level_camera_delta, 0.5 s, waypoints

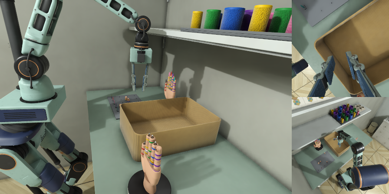R -18 274 773, -1 100 -1, 100 1 5, 32. Base. Camera 531, 2 39 92, 100 -6 0

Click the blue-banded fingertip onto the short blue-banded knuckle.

R456581674500518500500
